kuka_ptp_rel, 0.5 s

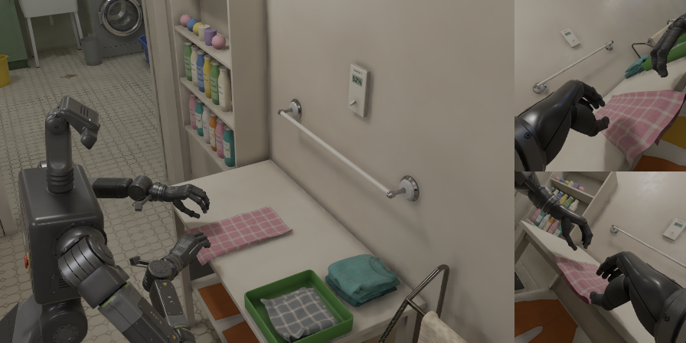R joints 40 38 -79 133 -33 -52 73, 389 31 788, 54 43 -72, 59 42 69, 37, tips 15 22 124, 21 73 125, 4 74 125, -12 73 122, -28 74 109. L joints 4 56 -15 126 53 -13 -1, 468 185 814, 56 -42 -72, -57 43 -70, 24, tips 16 -29 123, 21 -66 125, 4 -70 125, -12 -68 122, -27 -70 109. Torso joints 185. Base. Camera 1 -1249 1841, 37 78 -50, 90 -44 -2

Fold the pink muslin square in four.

R: PTP_REL {A1 9.80, A2 -10.60, A3 4.26, A4 -1.07, A5 26.03, A6 -22.70, A7 -8.18}
R: GRIP(23.7)
R: SET_thumb({thumb_x 0.0, thumb_y -1.4, thumb_z 1.1})
R: SET_index({index_x 0.0, index_y -4.9, index_z 1.0})
R: SET_middle({middle_x 0.0, middle_y -8.1, middle_z 1.1})
R: SET_ring({ring_x 0.0, ring_y -4.3, ring_z 0.0})
R: SET_little({little_x -0.1, little_y -5.5, little_z 0.0})
L: PTP_REL {A1 33.32, A2 -5.44, A3 -18.19, A4 -17.89, A5 16.38, A6 -20.55, A7 -11.08}
L: GRIP(8.2)
L: SET_thumb({thumb_x 1.1, thumb_y -15.3, thumb_z -2.9})
L: SET_index({index_x 0.0, index_y 8.0, index_z -1.1})
L: SET_middle({middle_x 0.0, middle_y 3.1, middle_z -0.5})
L: SET_ring({ring_x 0.0, ring_y 4.2, ring_z 0.0})
L: SET_little({little_x 0.0, little_y 4.5, little_z 0.0})
